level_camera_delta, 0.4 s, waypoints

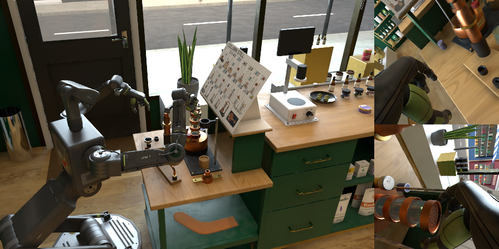R 43 826 1552, 62 77 14, -23 1 97, 49, tips 15 3 124, 15 90 126, 6 43 71, -10 41 62, -21 39 56. L -277 901 1726, 17 99 0, -99 17 0, 41, tips 15 -9 124, 15 -85 125, 7 -44 74, -10 -40 66, -22 -40 59. Base. Camera 1074, 0 50 86, 100 1 0

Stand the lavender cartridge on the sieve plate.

R449458480504509512500t500501500i500500500m500501502r500500504l500500504 L500500500500500500501t500501500i500499500m500500500r500500500l500500500 B500500500
